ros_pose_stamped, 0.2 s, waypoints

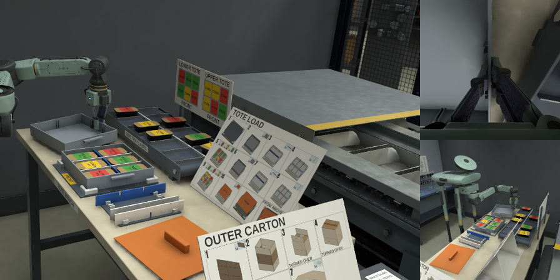R 649 159 868, 1 0 -100, 97 24 1, 4. Base. Camera -78 -1677 1549, 54 77 -34, 84 -54 9
pose: {position: {x: 0.6485, y: 0.1589, z: 0.8682}, orientation: {x: 0.615, y: 0.788, z: 0.004, w: 0.003}}
gripper: {position: 0.0038}
base: {forward: 0.0000, left: 0.0000, turn_left: 0.000}

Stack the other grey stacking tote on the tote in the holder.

pose: {position: {x: 0.6489, y: 0.1050, z: 0.9375}, orientation: {x: 0.615, y: 0.788, z: 0.000, w: -0.001}}
gripper: {position: 0.0000}
base: {forward: 0.0001, left: 0.0000, turn_left: 0.000}
